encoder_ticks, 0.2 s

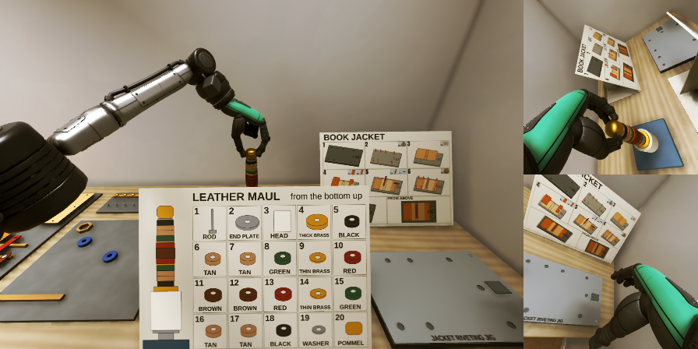R joints 88 110 -55 128 -92 78 -144, 379 -425 251, 0 0 -100, 97 -26 0, 96, tips 15 -12 123, 21 106 124, 4 106 125, -13 107 122, -28 104 102. L joints 107 20 -77 48 109 -80 -40, 643 69 259, 0 0 -100, -35 94 0, 24, tips 15 -27 124, 24 -65 125, 6 -66 125, -10 -42 56, -22 -41 51. Torso joints 228. Base. Camera 158 6 465, 87 6 -49, 7 -100 -1
3054,3298,1426,3504,998,2939,411,96,15,-12,123,21,106,124,4,106,125,-13,107,122,-28,104,102,3268,2274,1177,2590,3288,1142,1593,24,15,-27,124,24,-65,125,6,-66,125,-10,-42,56,-22,-41,51,228,0,0,2048

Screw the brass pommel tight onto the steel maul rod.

3056,3298,1429,3503,1000,2942,410,96,15,-12,123,21,106,124,4,106,125,-13,107,122,-28,104,102,3307,2354,1093,2774,3191,1259,1941,26,16,-26,124,24,-68,125,6,-68,125,-10,-42,56,-21,-41,52,227,0,0,2048
